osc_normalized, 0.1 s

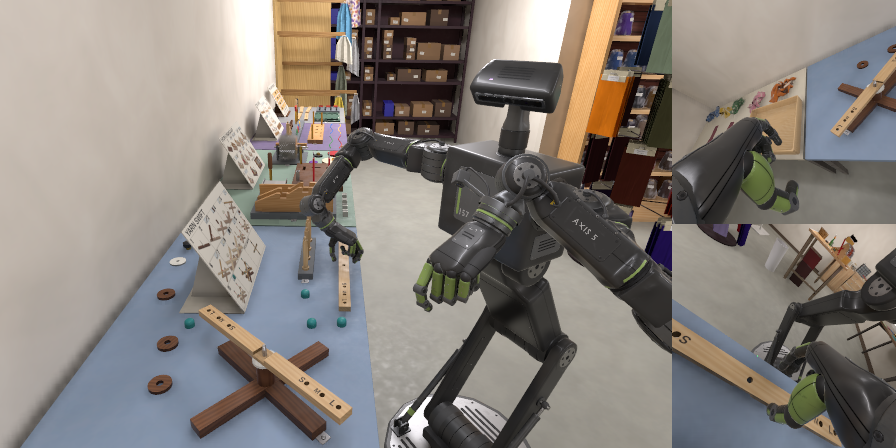R 242 -403 67, 0 0 -100, -87 50 0, 52, tips 15 13 124, 23 80 125, 6 80 125, -10 40 66, -21 39 59. L 459 268 375, 0 0 -100, -100 0 0, 38, tips 15 -11 114, 15 -83 115, 6 -43 74, -10 -40 66, -21 -39 59. Base. Camera 897 676 772, -45 -79 -42, -87 49 1

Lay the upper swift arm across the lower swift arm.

[-0.002, -0.001, -0.028, 0.000, 0.000, 0.000, -0.08, 0.000, 0.000, 0.000, 0.000, 0.000, 0.000, 0.000, 0.000, 0.000, 0.000, 0.000, 0.000, 0.000, 0.000, 0.000, 0.000, 0.000, 0.000, 0.000, 0.000, 0.000, 0.21, 0.000, 0.000, 0.000, 0.000, 0.000, 0.000, 0.000, 0.000, 0.000, 0.000, 0.000, 0.000, 0.000, 0.000, 0.000, 0.000, 0.000, 0.000]
